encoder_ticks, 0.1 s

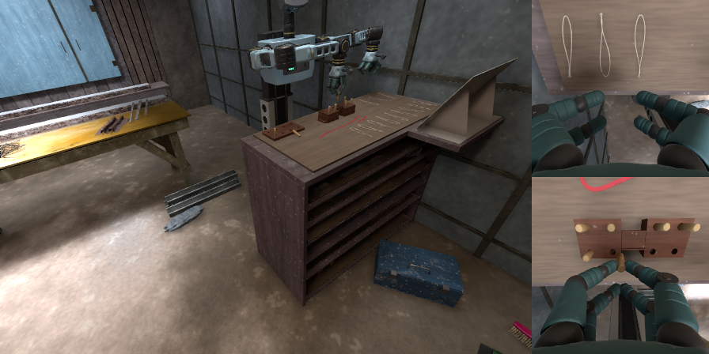R joints 97 9 -89 97 -83 92 -3, 385 50 1007, 0 -1 -100, 1 -100 1, 6, tips 19 -10 131, 19 12 131, -19 6 130, -19 -6 130. L joints 86 93 -73 129 -82 100 -54, 343 359 1024, 0 0 -100, 0 -100 0, 34, tips 19 25 109, 19 -25 110, -19 -25 110, -19 25 110. Torso joints 695. Base. Camera 1301 -957 1403, -71 41 -57, 55 83 -8
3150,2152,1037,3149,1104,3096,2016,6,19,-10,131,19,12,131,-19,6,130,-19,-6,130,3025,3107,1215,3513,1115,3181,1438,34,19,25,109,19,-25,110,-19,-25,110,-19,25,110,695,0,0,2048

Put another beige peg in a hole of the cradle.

3141,2123,1029,3126,1091,3080,2020,0,19,0,126,19,-5,123,-19,-8,123,-19,8,123,3025,3107,1215,3513,1115,3181,1439,34,19,25,110,19,-25,110,-19,-25,110,-19,25,110,695,0,0,2048
